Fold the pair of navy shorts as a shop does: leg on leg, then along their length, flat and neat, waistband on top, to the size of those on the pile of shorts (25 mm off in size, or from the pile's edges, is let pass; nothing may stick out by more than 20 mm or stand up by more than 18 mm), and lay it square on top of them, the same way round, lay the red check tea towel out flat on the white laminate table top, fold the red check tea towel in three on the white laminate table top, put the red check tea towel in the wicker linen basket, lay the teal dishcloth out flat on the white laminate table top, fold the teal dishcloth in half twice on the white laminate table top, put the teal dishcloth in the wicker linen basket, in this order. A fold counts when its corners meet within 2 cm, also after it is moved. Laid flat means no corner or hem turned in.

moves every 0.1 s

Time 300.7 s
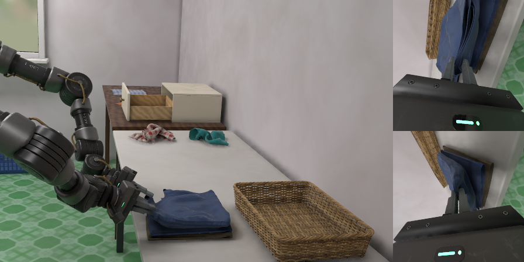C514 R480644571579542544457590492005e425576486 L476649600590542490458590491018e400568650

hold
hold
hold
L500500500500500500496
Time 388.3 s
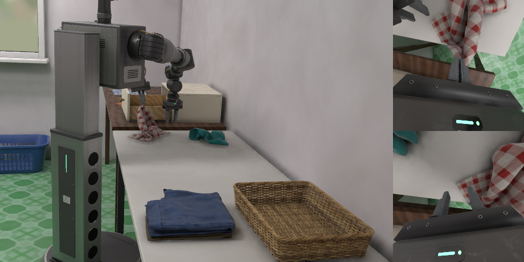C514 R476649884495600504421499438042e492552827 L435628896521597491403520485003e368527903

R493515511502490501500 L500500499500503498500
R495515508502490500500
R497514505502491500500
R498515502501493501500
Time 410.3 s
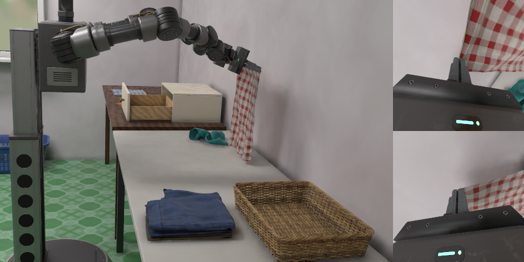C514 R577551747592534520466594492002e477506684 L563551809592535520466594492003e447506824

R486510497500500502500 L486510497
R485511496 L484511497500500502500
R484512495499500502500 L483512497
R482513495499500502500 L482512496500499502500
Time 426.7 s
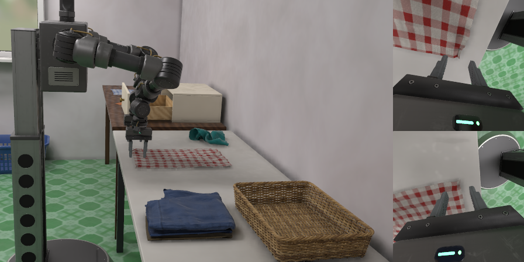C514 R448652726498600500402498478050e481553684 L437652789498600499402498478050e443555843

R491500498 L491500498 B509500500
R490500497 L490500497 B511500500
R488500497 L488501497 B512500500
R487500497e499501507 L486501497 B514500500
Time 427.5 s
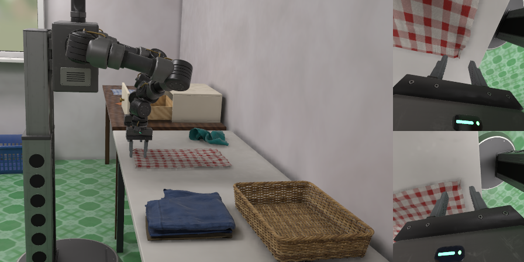C514 R449652726498600500402498478050e490555690 L437653789498600499402498478050e454557842

R484500496 L484500496 B516500500
R485500497 L485500496 B516500500
R485500497 L486500497 B516500500
R485500496 L486500497 B515500500
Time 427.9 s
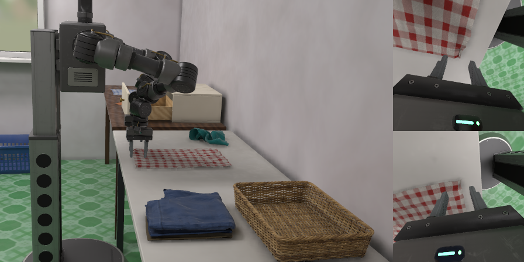C514 R449652727498600500402498478050e496557695 L438653789498600499402498478050e462559841

R487500496 L486500497 B514500500
R488500497 L487500497 B513500500
R489500498 L489500497 B511500500
R490500498 L491500497 B509500500
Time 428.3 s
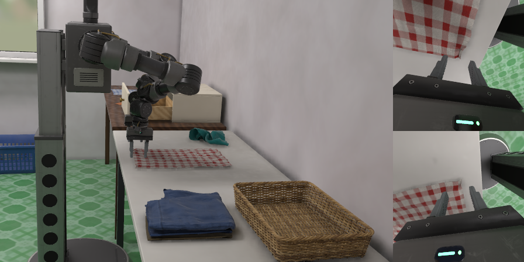C514 R449653727498600500402498478050e500560700 L438653789498600499402498479050e468562839

R492500498 L492500498 B508500500
R493500498 L493499499 B507500500
R496500499 L495500499 B505500500
R497500500
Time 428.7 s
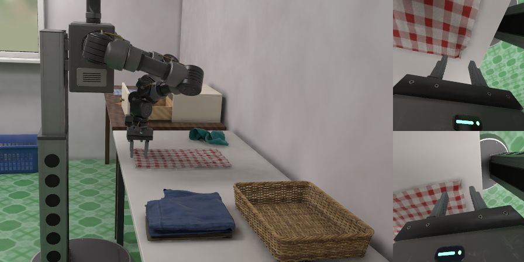C514 R450653727498600500402498478050e502561702 L438653789498600499402497478050e471563837

L499500500
R499499499
hold
hold
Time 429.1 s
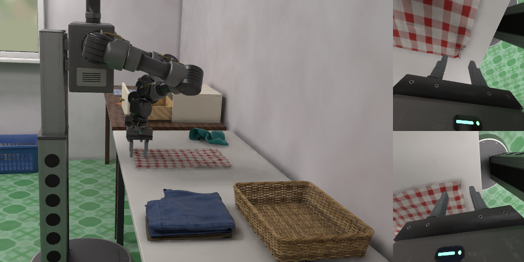C514 R449652726498600500402498478050e502561702 L438653789498600499402498479050e471563837

hold
R496506500500500499496 L494505498500500499496
R492513501 L488511497
R492520500500500498496 L487519497501500498496
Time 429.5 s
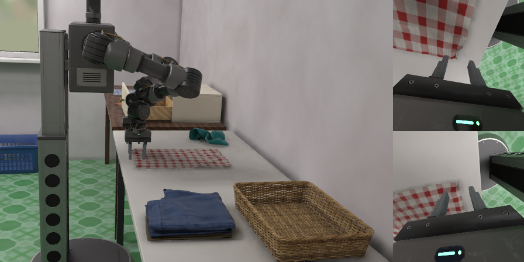C514 R447656727499600500402499478046e501564704 L435656788499600500402499479046e470566836

R495524500501500497496 L492524498501500497496
R498523500501500498496 L496523499
R500518500501500498500 L499518500500500498496
R501510501500500499496 L501511500500500499496
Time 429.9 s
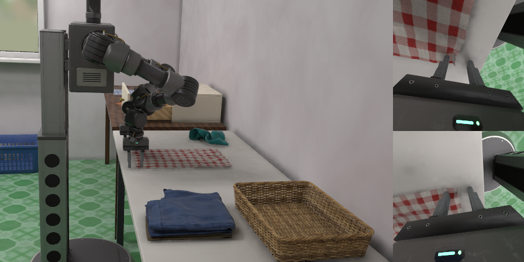C514 R447664727502600500402502478042e497572703 L433664788502600500402502479042e467575835

R501503501 L502504500
R502502501500500500496 L503501500500500500496
R503501501 L503501501
R504501501500500500496 L503501501500500500496
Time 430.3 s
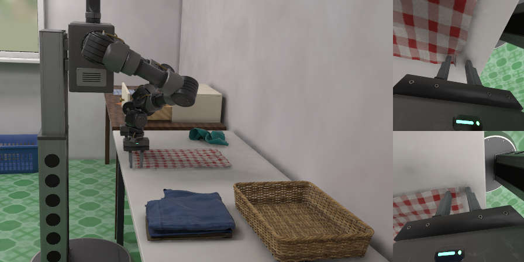C514 R447665727503600500402503478034e497572703 L434665788502600500402502479034e466575835

R504501500 L504501501
R503501500500500500496 L504501501500500500496
R503501501 L504501501
R503501501500500500496 L503501500500500500496
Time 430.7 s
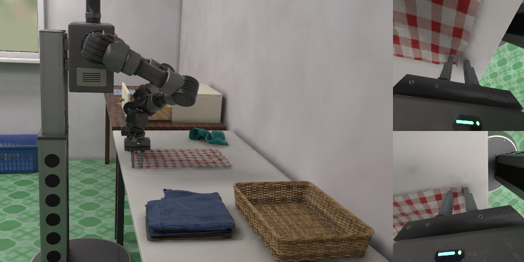C514 R449665727503600500402503478022e498572702 L435665788503600501402503479022e466575836

R503501501 L503501500
R503501500500501500496 L503501500500500500496
R503501500 L504501501
R502501500500500501496 L502501501500500500496
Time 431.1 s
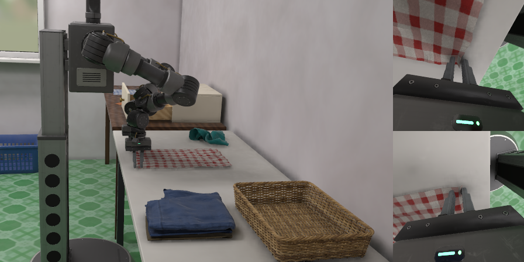C514 R449665727503600500402503479017e498572702 L436665788503600501402503479018e466574837

hold
R501501500500500500496 L500501500500500501496
hold
R500501500500500500497 L500501500500500500497
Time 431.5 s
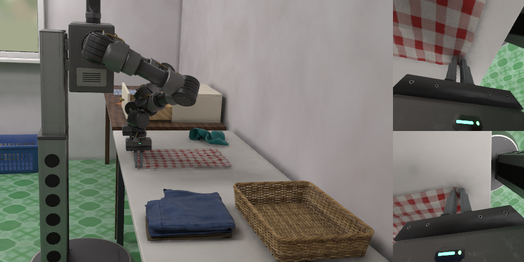C514 R450665727503600501402503478006e498571701 L437665788503600501402503479005e466574837

hold
R500501500500500500497 L500501500500500500497
hold
hold
L500501500
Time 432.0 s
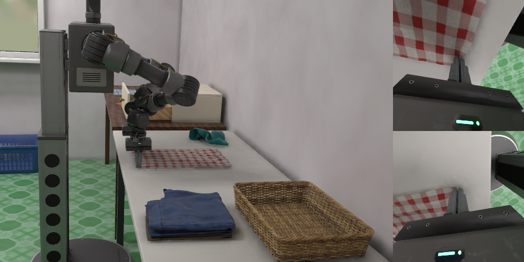C514 R450665727503600501402503478002e498571701 L437665788503600500402503479002e466574837

hold
R501501500500500500505 L500501500500500501505
hold
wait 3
R503498500 L502498501
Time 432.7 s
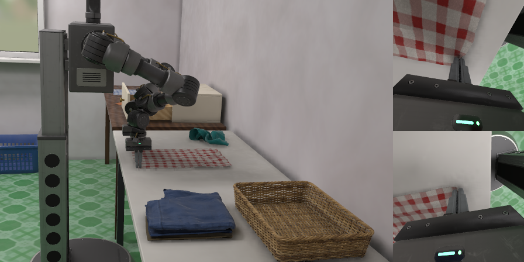C514 R450665727503600501402503478002e498571701 L437665788503600500402503479002e466574837

R506495501 L505495501500500499500
R508491502 L508491502
R509489502500500499500 L509489502
R509488502 L509488502501500499500
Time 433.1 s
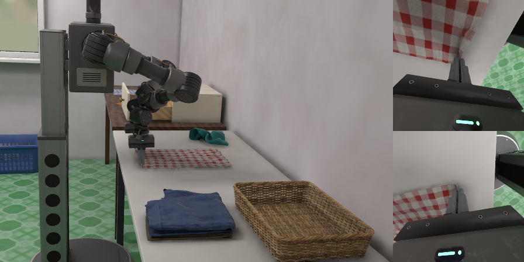C514 R453661728504600501402504478002e500568701 L440661789504600501402504479002e468571838

R509488503500500499500 L509488502
R508490502 L508489502
R506493501500500499500 L506492501
R504496501 L504496501500500499500
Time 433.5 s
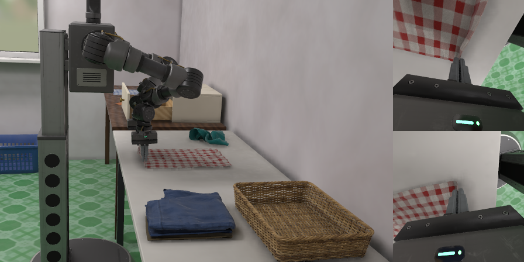C514 R456657729505600501403505478002e502563701 L443657790504600501402505479002e470566838

Re501496502
hold
hold
R502498500 L502498500
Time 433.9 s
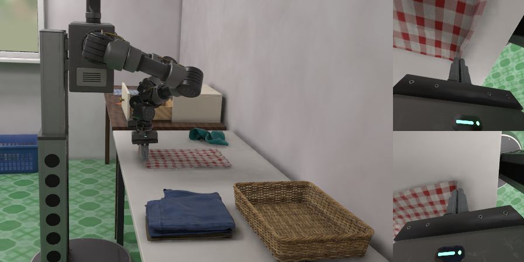C514 R457657729505600501403505478002e502562701 L443657790505600501402505479002e470566838

R505495500 L504495501
R507493501 L506493502500500501500
R507493501 L507493502
R507493502500500501500 L508493502
